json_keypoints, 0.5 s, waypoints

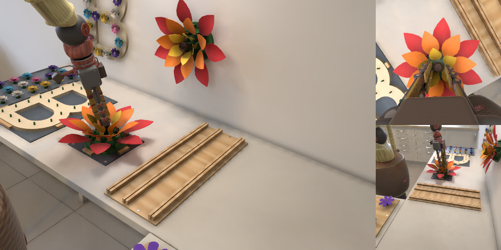R 523 129 94, 22 -5 -97, -30 -96 -1, 37. Base. Camera 53 -737 647, 59 62 -51, 74 -66 6
{"arm": {"points": [496.1, 135.1, 210.7, 531.1, 155.6, 94.2, 514.3, 101.4, 93.5]}, "base": [0.0, 0.0, 0.000]}

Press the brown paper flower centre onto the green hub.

{"arm": {"points": [475.2, 126.6, 281.4, 499.6, 149.6, 162.8, 482.4, 95.6, 162.3]}, "base": [0.2, 0.1, 0.000]}
